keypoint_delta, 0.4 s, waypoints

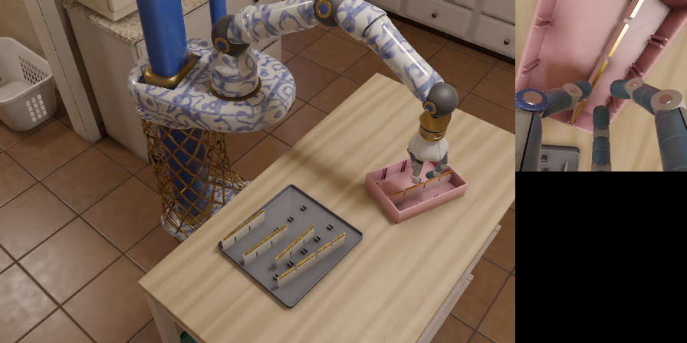R 392 984 874, 6 100 4, 40 1 -92, 22, tips 0 -19 146, 17 9 147, -16 10 146. Base. Camera 1085, -2 74 67, 100 2 0

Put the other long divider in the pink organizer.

R373496452525501419527477434t500500500i500500500m500500500 B500500500
